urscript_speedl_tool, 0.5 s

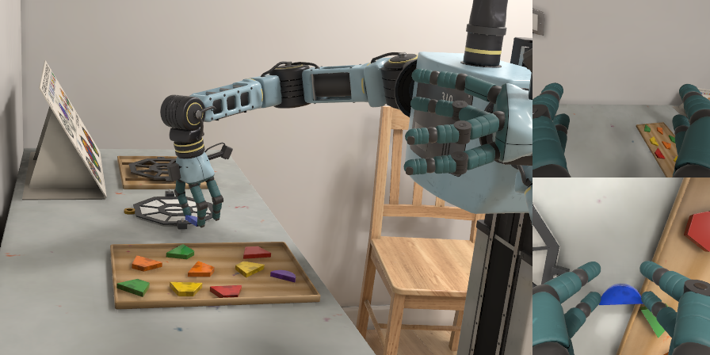R -96 521 1476, 21 97 10, 53 -3 -85, 38, tips 19 -28 130, 19 26 130, -19 30 131, -19 -31 131. L 181 158 804, -97 7 22, 18 -34 92, 112, tips 19 66 131, 19 -66 131, -19 -66 131, -19 66 131. Base. Camera 585, 2 28 96, 100 -7 0

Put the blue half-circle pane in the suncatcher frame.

speedl(in_tool([0.042, -0.136, 0.003, 0.22, -0.01, -0.69]), a=5) # right
rq_move(168) # right
set_thumb([0.000, 0.000, 0.000]) # right
set_index([0.000, 0.000, 0.000]) # right
set_middle([0.000, 0.000, 0.000]) # right
set_ring([0.000, 0.000, 0.000]) # right
speedl(in_tool([0.000, 0.001, 0.000, 0.00, 0.00, 0.00]), a=5) # left
rq_move(0) # left
set_thumb([0.000, 0.000, 0.000]) # left
set_index([0.000, 0.000, 0.000]) # left
set_middle([0.000, 0.000, 0.000]) # left
set_ring([0.000, 0.000, 0.000]) # left
set_base([0.000, 0.000, 0.000])
